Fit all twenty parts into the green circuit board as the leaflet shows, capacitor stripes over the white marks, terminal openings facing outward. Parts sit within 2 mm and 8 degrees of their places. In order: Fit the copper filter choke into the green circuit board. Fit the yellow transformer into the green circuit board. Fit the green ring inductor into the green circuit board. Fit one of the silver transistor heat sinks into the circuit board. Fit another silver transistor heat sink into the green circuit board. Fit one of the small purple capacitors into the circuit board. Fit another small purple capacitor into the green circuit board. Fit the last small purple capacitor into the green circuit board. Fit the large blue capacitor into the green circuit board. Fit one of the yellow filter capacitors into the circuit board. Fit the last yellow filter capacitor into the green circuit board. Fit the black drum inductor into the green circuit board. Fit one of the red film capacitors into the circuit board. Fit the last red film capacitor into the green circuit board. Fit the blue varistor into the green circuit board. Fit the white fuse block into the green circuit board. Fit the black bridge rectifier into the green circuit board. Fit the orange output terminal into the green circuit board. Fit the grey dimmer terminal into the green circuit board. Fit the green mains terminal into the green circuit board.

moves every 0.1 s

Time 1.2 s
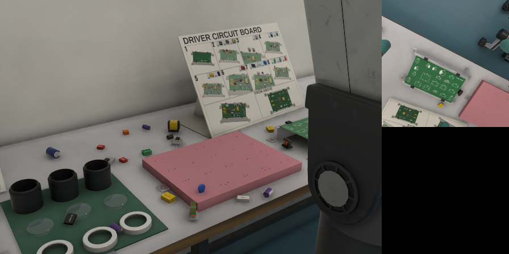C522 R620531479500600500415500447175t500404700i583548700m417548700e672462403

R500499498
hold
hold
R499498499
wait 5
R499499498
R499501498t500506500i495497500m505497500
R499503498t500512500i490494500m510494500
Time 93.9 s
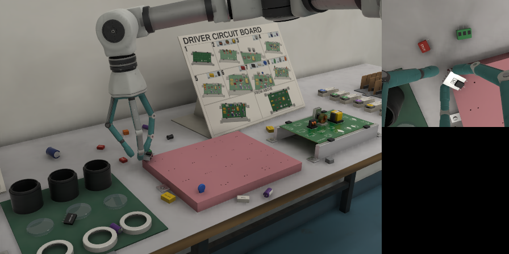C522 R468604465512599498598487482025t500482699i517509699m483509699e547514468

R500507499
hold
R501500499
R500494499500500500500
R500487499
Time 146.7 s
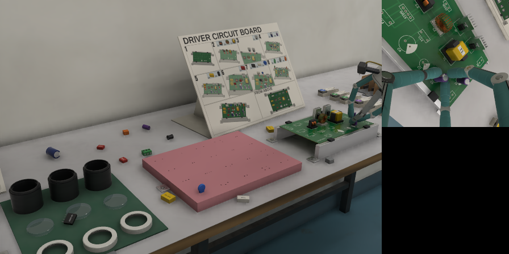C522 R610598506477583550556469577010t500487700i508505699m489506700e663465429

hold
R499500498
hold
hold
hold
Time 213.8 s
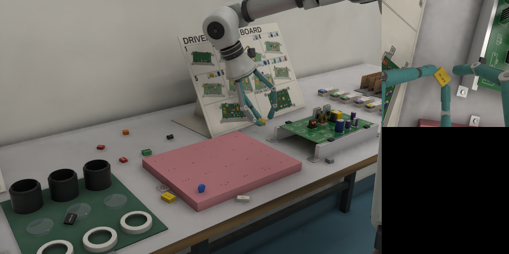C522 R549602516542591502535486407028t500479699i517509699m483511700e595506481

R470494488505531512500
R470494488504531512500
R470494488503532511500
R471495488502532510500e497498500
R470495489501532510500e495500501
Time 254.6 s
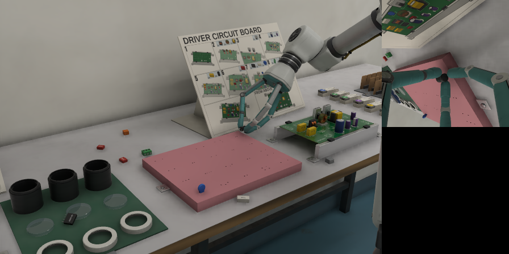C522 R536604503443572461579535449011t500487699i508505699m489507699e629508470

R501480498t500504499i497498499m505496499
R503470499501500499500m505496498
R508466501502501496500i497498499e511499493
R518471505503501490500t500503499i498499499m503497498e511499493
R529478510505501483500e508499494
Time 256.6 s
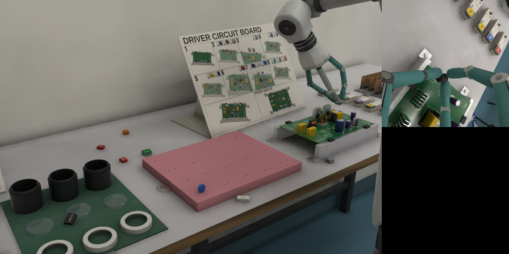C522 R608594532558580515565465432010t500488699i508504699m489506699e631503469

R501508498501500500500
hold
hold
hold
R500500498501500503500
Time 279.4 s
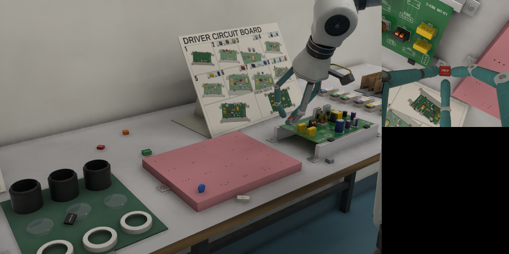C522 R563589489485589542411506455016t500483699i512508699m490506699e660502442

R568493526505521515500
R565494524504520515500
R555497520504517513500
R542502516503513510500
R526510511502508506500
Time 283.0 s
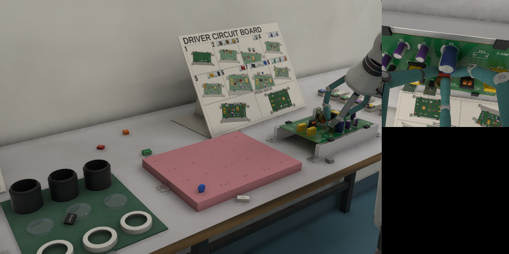C522 R593597502479583552403487481012t500484699i512508699m494504697e674506412

R498499500497501498500
R498498500496501498500
R498498501496501498500
R499498500497501498500
hold
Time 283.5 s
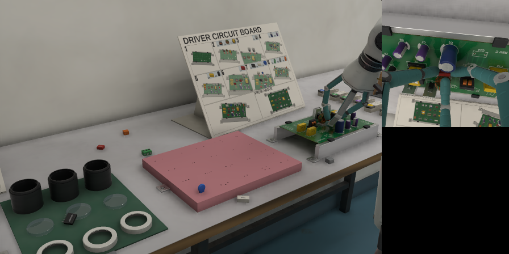C522 R592597502482586548402489483012t500484699i512508699m494504697e673504416

hold
hold
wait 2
R499502499499500499500
R499504499499499498500
hold
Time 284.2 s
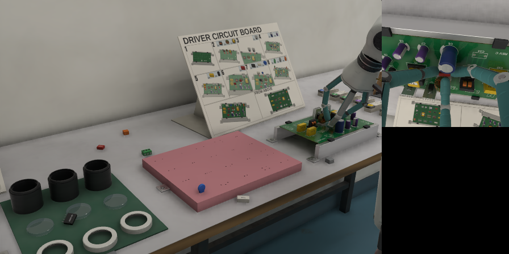C522 R592598502483587547402490483012t500484699i511508699m494504697e672504418

hold
hold
R499498499i498494499
R499497500
hold
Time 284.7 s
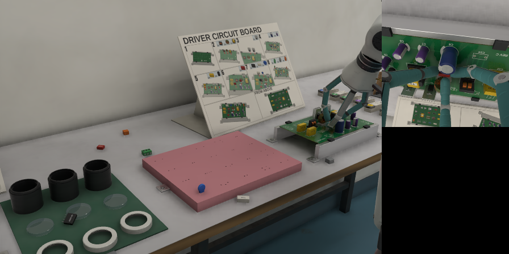C522 R593598502483587546402491482012t500483700i511508699m494504697e672503418

hold
R499498499
hold
hold
hold
R499499499501500501500
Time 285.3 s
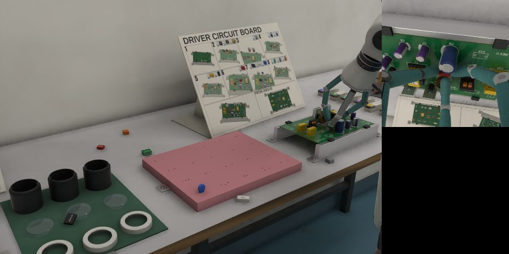C522 R593598502483587546402491482012t500483699i512508700m494504697e672503418

R500498499502500502500
R500498498503499502500e503505491
R500498498504498503500
R500499498504498503500
R500499498504499503500
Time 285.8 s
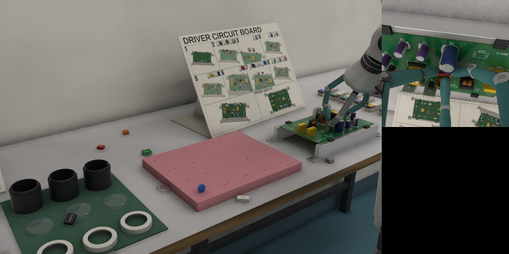C522 R593597502479584550403488480012t500483699i512508700m494504697e674505414

hold
hold
hold
R499499500499500499500
R499499500498500498500
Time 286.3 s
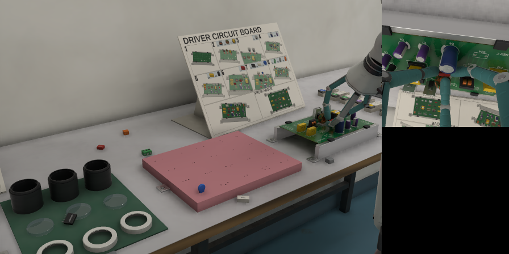C522 R593597502478583551403487480012t500483699i512508700m494504697e674505412

R498499500497500498500
R498499500496501497500
R498498500496501497500
R498498501496501497500
R498498501496501497500
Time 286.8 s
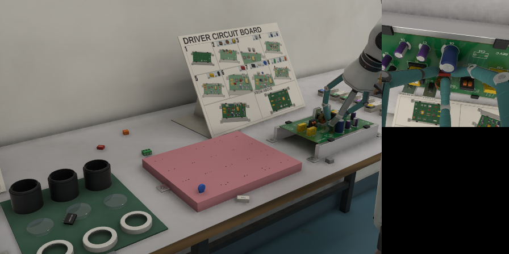C522 R593597502482586547402490481012t500483699i512508700m494504697e673504417

R498498500496501497500
hold
R499499499
hold
hold
hold
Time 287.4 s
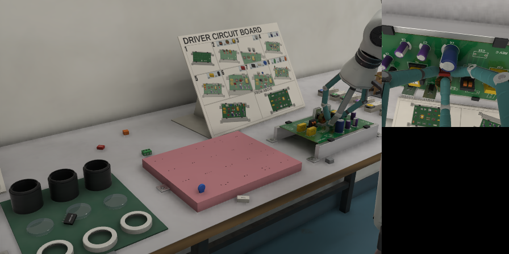C522 R593597502484588544402491483012t500483699i512508700m494504697e672503420

R499499499502500502500
R500499498503499503500
R500500498504499504500
R500500497504499504500
R500500498504500504500
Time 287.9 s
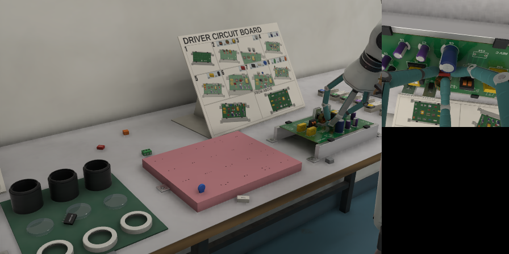C522 R592597502480585548403488481012t500483699i512508700m494504697e673504416

R500499498504500504500
hold
hold
hold
hold
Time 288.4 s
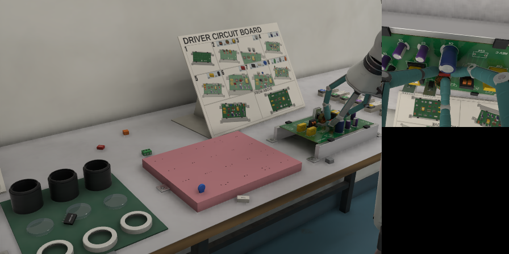C522 R593597502477584550403485481012t500483699i512508700m494504697e674505412

R500502500503499502500
R501505499506498503500e502501492
R501505499505499503500
hold
hold
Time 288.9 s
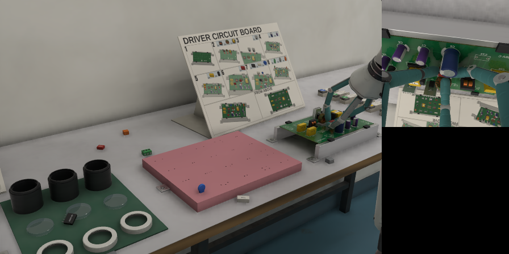C522 R593598502474580554404483479012t500483700i511508699m494504697e675506409

hold
R499500499
R499500499500500500500
R499499499
R499497499e499491505
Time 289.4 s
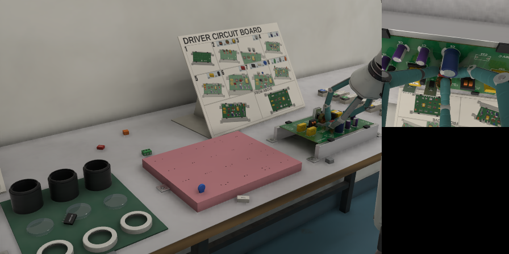C522 R593598502474580554404483479012t500483700i511508699m494504697e675505409

R499496499e498489507
Re498490507
hold
hold
hold
R498499500499499499500
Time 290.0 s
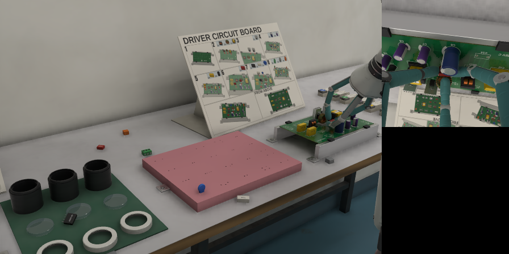C522 R593597502474580554404483479012t500483699i512508700m494504697e675502410

R497498500497499497500
R497498500496499496500
R497498500496499496500
hold
hold
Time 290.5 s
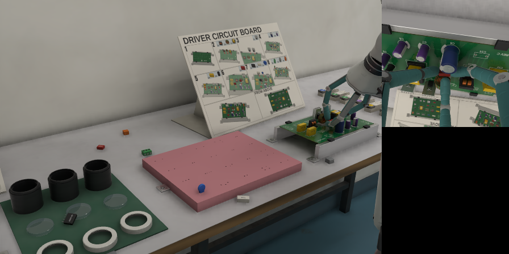C522 R593597502476583550403486478012t500483699i512508700m494504697e673500415

hold
R500502498500499501500
R500504498500499502500
R500504498500499502500
hold
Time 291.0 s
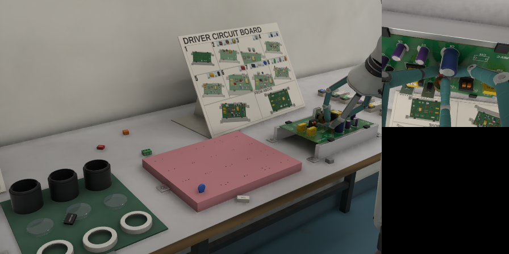C522 R593599502475583550404485477012t500483699i512508700m494504697e673500414

hold
hold
hold
R499500500t500504499i498495499
Rt500501500i499498500
Rt500499500i501500500m499500500
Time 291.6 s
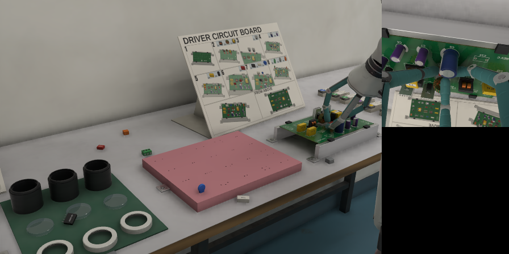C522 R593599502474583549404484477013t500483700i512508700m494504697e673500414

Rt500499500i501501500m499501500
Rt500498500i502501500m498501500
Rt500498500i502501500m497502500
Rt500497500i503501500
Rt500499500i503501500m494504501
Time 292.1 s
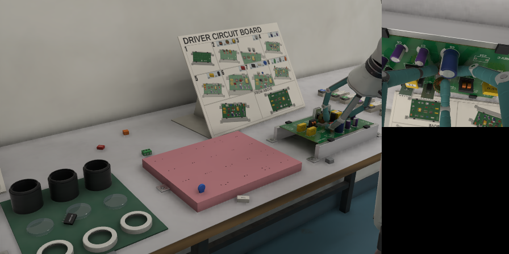C522 R593599502474583549404484477018t500480700i514509700m491505697e673500414

Rt500501500m494504502
Rm495503501
hold
Ri502500500
hold
hold
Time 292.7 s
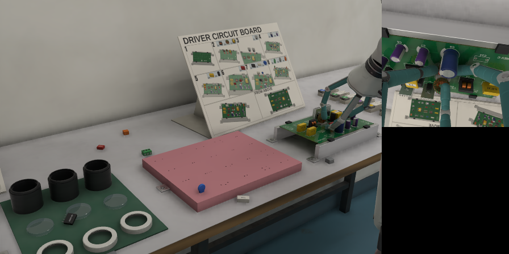C522 R593599502474583549404484477024t500481700i516510699m485509699e673500414

R500491497
R501483496
R499474496
R493470497500498499500t500498500i502501500m497501501
R482475497500494496500m497502501
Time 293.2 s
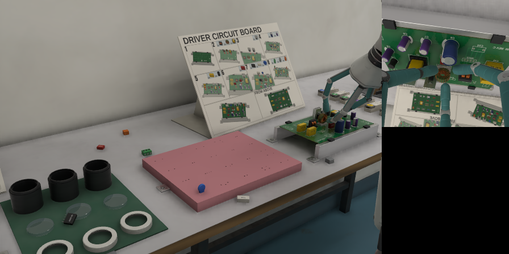C522 R593593501474583549404484477025t500481700i517510700m485509699e674496412

R468485497500490493500t500498500
R450495497500484489500
R436501496500479486500
R427504495500475484500m499500500
R424505494500474483500e452511580
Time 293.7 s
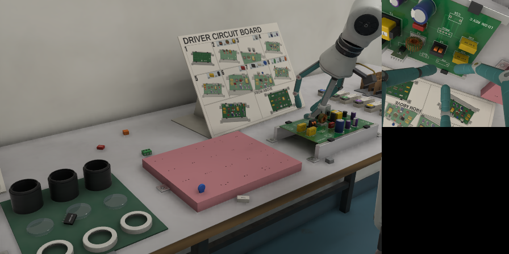C522 R572589499477587543412500453030t500478700i519511700m482511700e665494433

R423505494500473484500
R423505493500473484500
R423504493499472485500
R423504492499472486500
R424504493498472487500
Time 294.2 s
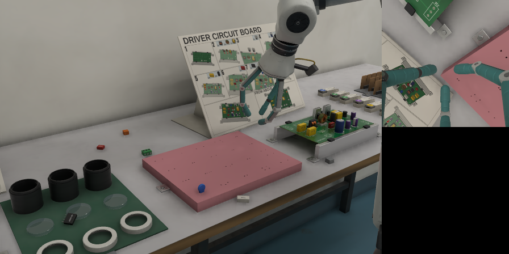C522 R539592496482593534440517422030t500478700i519511700m481511700e637501464

R425504492498472487500
R426504493498471488500
R426504493498471488500
R427504493497470489500e423515521
R426504493497470490500e422512515
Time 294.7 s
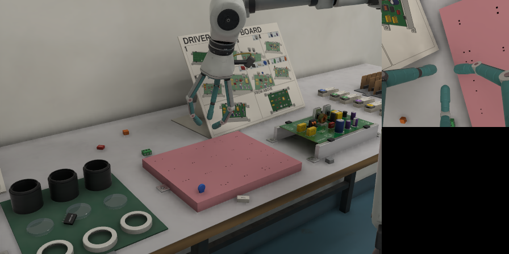C522 R507595493488597523483521404030t500478700i519511700m481511700e603510480

R427503493497470491500e423509509
R428504493496470491500e423508504
R428503494496470492500
R428503495496470493500
R428503495495470494500
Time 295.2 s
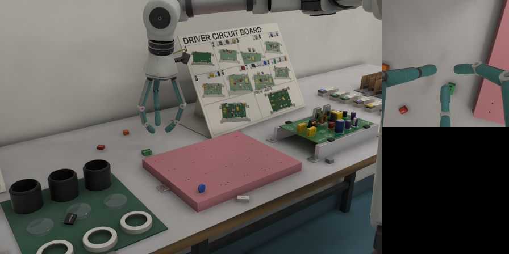C522 R478598491494599513525515404030t500478700i519511700m481511700e568513481

R429503494495470494500
R430503494495470495500
R433503495495471496500
R444505496496476497500
R457508497497481498500
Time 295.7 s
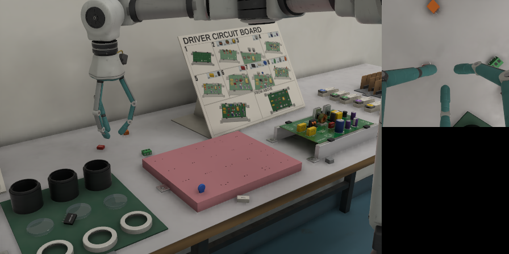C522 R446600488500600502567501426030t500478700i519511700m481511700e534516469

R473513498498488500500
R486516499499493500500
R495513500
R499506499501499501500
hold
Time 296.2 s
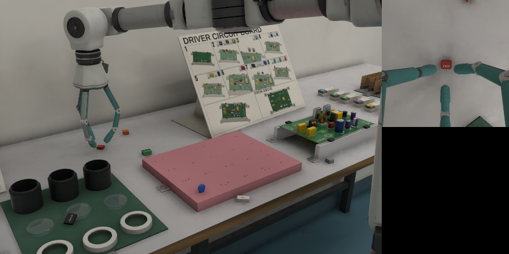C522 R438606487500600499575499434030t500478700i519511700m481511700e523519461

hold
hold
hold
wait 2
R503498498
hold
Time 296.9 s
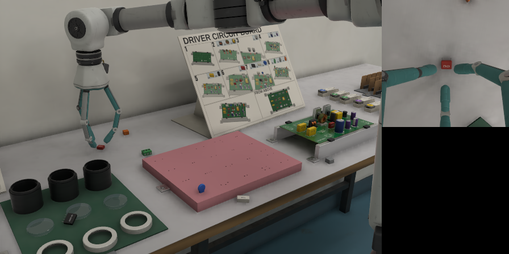C522 R438606487500600500575500434030t500478700i519511700m481511700e524519462

hold
hold
R501498498
hold
hold
R501504498
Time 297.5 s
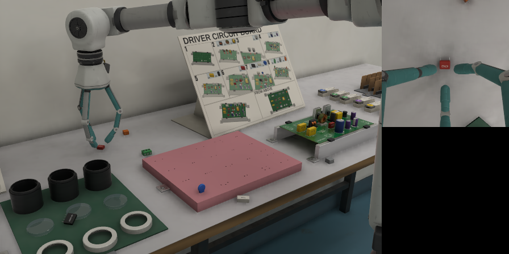C522 R439606487500600500575500434030t500478700i519511700m481511700e525519462

R500509498500501500500
R500513498
R500511498500501500500t500504500i497499500m503499500
R501507498t500506500i495498500m505497500
Rt500506500
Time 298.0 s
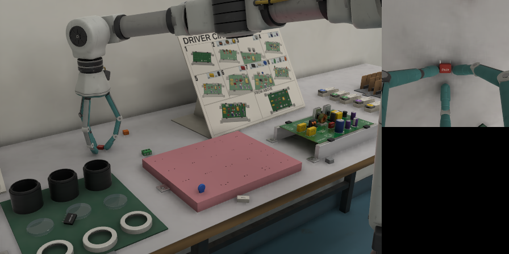C522 R439611487500600500574500433022t500483700i516509700m485509700e524522461

Rt500504500i496497500m505497500
Rt500503499i497498499m503499499
R501499499m502499499
Rt500504499i496497499m502499499
hold
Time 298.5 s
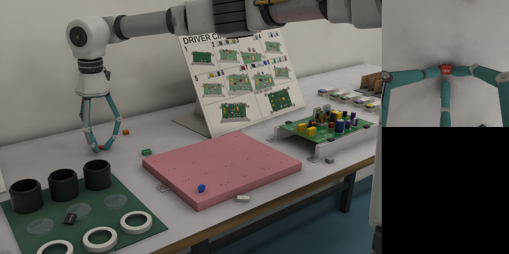C522 R439611487500600500574500433017t500485699i514509699m489507699e524522461

hold
R501493498
R502488497500502500500
R506486494500508500500
R511488490500516500500
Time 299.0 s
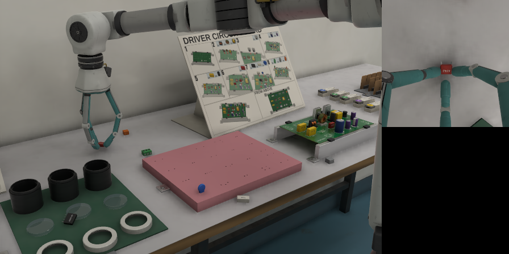C522 R440607486500600500571500429016t500486700i514510700m489506699e525521462

R517492486500524500500
R520493483500530499500
R523494481500534499500
R524494480500535499500
R524494480500536499500
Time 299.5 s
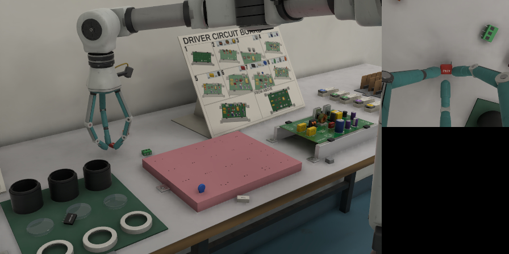C522 R449605479500600500532500405016t500486700i514510700m489506699e536519469

R524494480500536500500
R524494481500536500500
R525494481499535499500
R525494481499535499500
R524494481499536499500
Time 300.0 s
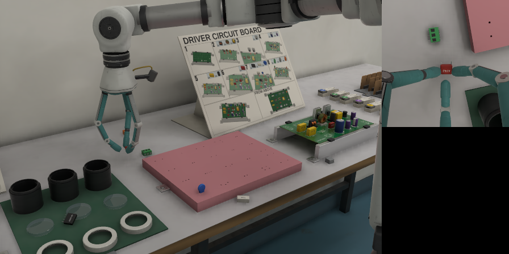C522 R458603472501600500484500401016t500486700i514510700m489506699e546519474

R525494481500536499500
R525494482500535499500
R522495484500530499500e518497506
R517496487500524500500
R510497492500515500500
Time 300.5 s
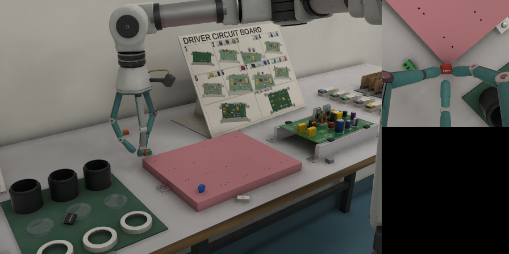C522 R468602466501600500440501420016t500486700i514510700m489506699e555518477

R505498495
hold
hold
hold
R500505499
R500510499
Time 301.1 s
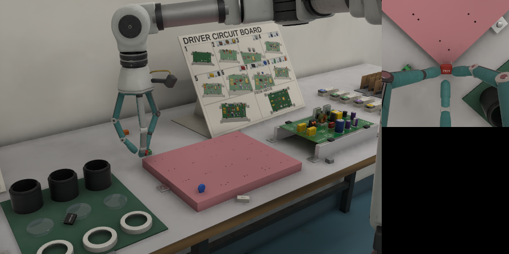C522 R469602465501600500435500424016t500486700i514510700m489506699e556518478

R500513499
R500510499
R501506498
R501501498
R500495498
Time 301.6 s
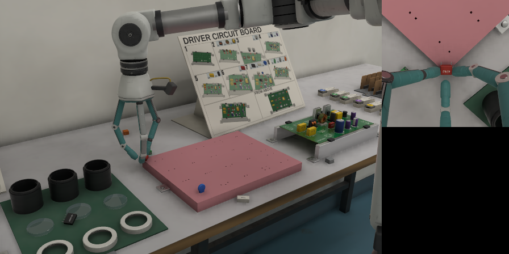C522 R469606465501600500435500424016t500486700i514510700m489506699e555520477

R499488499500499501500
R500484497500497502500
R502485494498494504500
R506490488495486509500
R509494481493477514500
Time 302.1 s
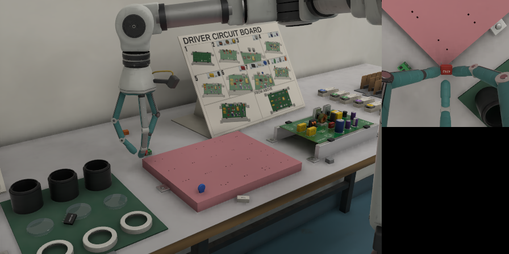C522 R469601463496600497441496419016t500486700i514510700m489506699e559518479

R513498475492469520500
R514498471493464524500
R515500471494463527500
R514499472496465527500
R511499477498473523500
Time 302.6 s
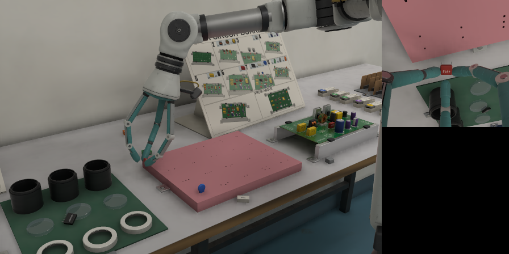C522 R473601451469593479493475403016t500486700i514510700m489506699e582522481

R508500483499481517500
R505504491500490510500
R504509497
R504512500
R504513501500499499500
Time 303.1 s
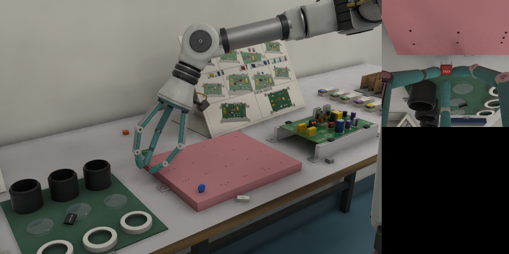C522 R475602446459587472513475404016t500486700i514510700m489506699e591523480

R503507500502500496500
R502501499506500491500e483496502
R500496498510500486500
R499494498513500482500
R498494498514500480500
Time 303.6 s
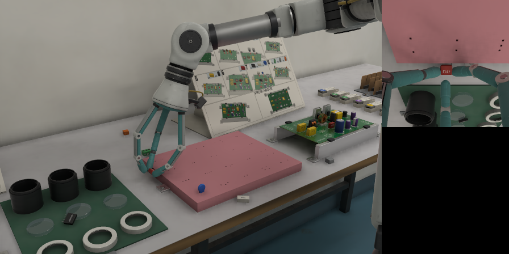C522 R476605447469593478511481403016t500486700i514510700m489506699e582522480

R498495498514500480500
R498496498514500480500
R498497498514500480500
R498497497513500482500
R499497498511500485500
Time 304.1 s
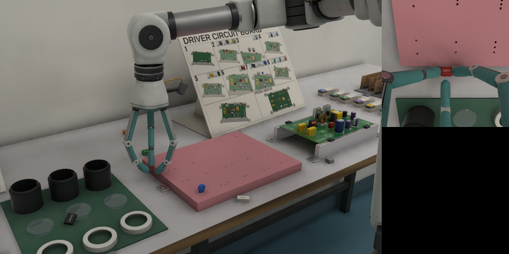C522 R477604448501600500509500400016t500486700i514510700m489506699e560520478

R500497498508500490500
hold
R498493497
R496487496
R497482496
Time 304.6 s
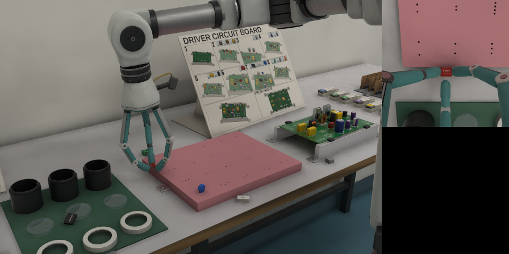C522 R477603448510599507509506401016t500486700i514510700m489506699e552519476

R502481498499498500500
R515485503498493499500
R530490509496488498500
R547494515494482498500
R559495520492477498500e564490513
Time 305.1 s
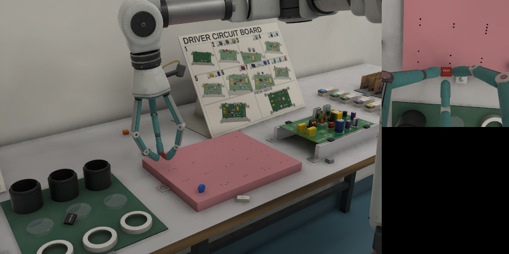C522 R483597450510599505518503402016t500486700i514510700m489506699e561516479

R567495522491474498500
R569495523490472498500
R570495523490472498500
R570494524490472498500
R570494524490472499500
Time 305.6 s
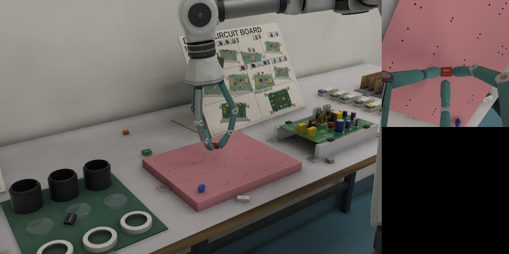C522 R512596460512599495555489417016t500486700i514510700m489506699e592512481

R570494524490472500500
R570494524490472500500
R571494525490472501500
R570494525489472501500
R571494526489472502500
